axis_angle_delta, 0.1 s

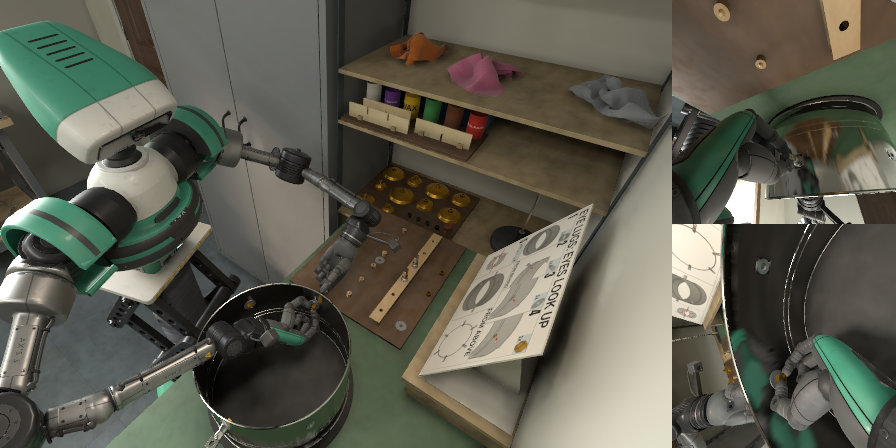R 449 -41 110, 20 98 -1, 58 -13 -81, 3, tips 19 33 107, 18 57 108, 6 45 63, -10 43 56, -22 42 51. L 462 3 116, -20 -98 0, 29 -6 96, 0, tips 12 -38 125, 17 -54 126, 6 -45 64, -10 -43 57, -22 -42 51. Base. Camera 652 -504 833, -22 70 -68, 95 30 0

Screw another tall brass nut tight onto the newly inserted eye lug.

right position: 0.1 0.1 0.1; rotation: 0.38 -0.89 0.26 0.1; gripper: 0.0; thumb: -0.1 0.5 -0.2; index: 0.1 -0.7 -0.4; middle: 0.0 -0.1 0.0; ring: 0.0 0.0 0.0; little: 0.1 -0.1 0.1
left position: -0.1 -0.1 0.0; rotation: 0.22 0.98 -0.04 14.1; gripper: 0.0; thumb: 0.5 -1.3 -0.4; index: 0.1 1.0 -0.4; middle: 0.0 0.0 -0.1; ring: 0.0 0.0 0.0; little: 0.0 0.0 0.0
base: 0.0 0.0 0.0
